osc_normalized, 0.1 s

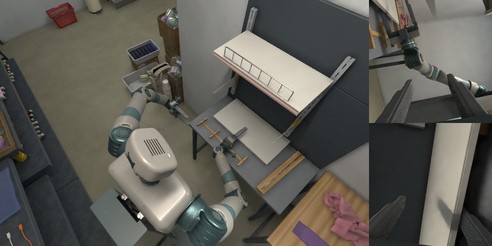R 750 -35 73, 98 -11 -17, -17 2 -99, 96. L 526 294 157, -12 -99 12, 1 12 99, 65. Base. Camera 15 -234 1343, 35 38 -86, 69 -72 -4

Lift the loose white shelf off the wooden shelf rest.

[0.058, -0.007, -0.008, 0.000, 0.000, 0.000, -0.51, 0.000, 0.000, 0.000, 0.000, 0.000, 0.000, -0.02, 0.000, 0.000, 0.000]
